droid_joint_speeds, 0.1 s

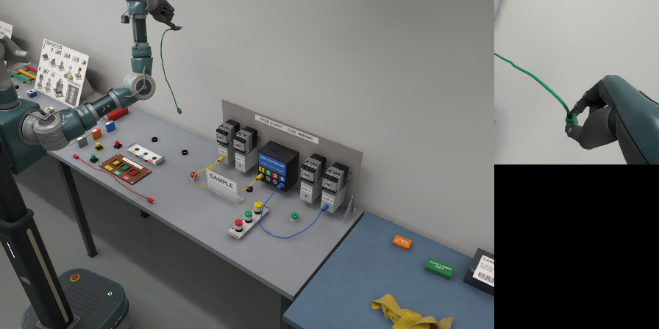R joints 98 26 -21 71 30 -114 -55, 622 -316 618, 37 -60 -71, 74 65 -16, 3, tips 15 33 124, 17 57 126, 7 45 62, -10 43 55, -22 42 50. Torso joints 724. Base. Camera -797 -1333 1255, 71 36 -61, 44 -90 -2

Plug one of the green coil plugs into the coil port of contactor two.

[0.25, 0.50, -0.77, 0.57, 1.19, -0.01, 0.70, 1.00, -0.003, 0.035, -0.020, -0.002, -0.018, -0.013, 0.000, 0.000, 0.000, 0.000, 0.000, 0.000, 0.000, 0.000, 0.000, -0.007, 0.000, 0.000, 0.00]
